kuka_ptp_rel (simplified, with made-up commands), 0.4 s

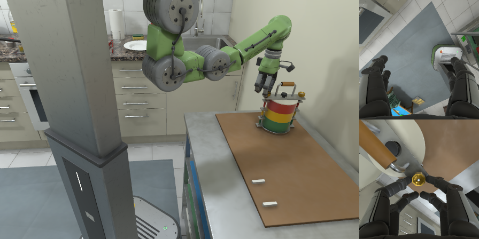R joints 26 -7 83 36 122 145 -81, 484 -394 187, 0 0 -100, -100 5 0, 26, tips 18 -21 147, 18 21 147, -18 9 143, -18 -9 143. L joints 49 -29 92 55 71 -160 112, 325 477 195, 0 0 -100, 0 -100 0, 126, tips 18 74 147, 18 -74 147, -18 -74 147, -18 74 147. Torso joints 805. Base. Camera -459 -579 629, 70 44 -56, 55 -83 3

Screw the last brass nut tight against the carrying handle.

R: PTP_REL {A1 1.41, A2 -2.77, A3 4.09, A4 -1.95, A5 0.42, A6 -0.77, A7 -48.81}
R: GRIP(32.2)
R: SET_thumb({thumb_x 0.1, thumb_y -2.1, thumb_z 0.1})
R: SET_index({index_x 0.0, index_y 3.0, index_z 0.1})
R: SET_middle({middle_x 0.0, middle_y 12.6, middle_z 4.0})
R: SET_ring({ring_x 0.0, ring_y -12.6, ring_z 4.0})
L: PTP_REL {A1 -0.02, A2 -0.06, A3 0.45, A4 -0.33, A5 0.16, A6 -0.18, A7 0.18}
SET_torso({t1 -1.5})
